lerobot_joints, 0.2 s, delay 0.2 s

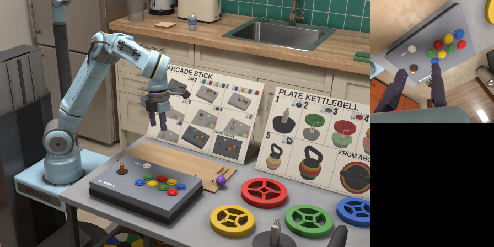R joints 141 -27 112 80 -3 100 52, 556 -39 224, 12 -1 -99, 93 -34 11, 44. Torso joints 321. Camera 1314 -1195 912, -45 77 -44, 86 51 1
{"j1.pos": 141.3, "j2.pos": -27.4, "j3.pos": 111.9, "j4.pos": 80.3, "j5.pos": -2.5, "j6.pos": 99.5, "j7.pos": 51.5, "grip.pos": 61, "t1.pos": 321.4}

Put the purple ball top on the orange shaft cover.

{"j1.pos": 149.9, "j2.pos": -39.1, "j3.pos": 120.1, "j4.pos": 63.5, "j5.pos": -0.3, "j6.pos": 108.6, "j7.pos": 17.3, "grip.pos": 61, "t1.pos": 322.8}
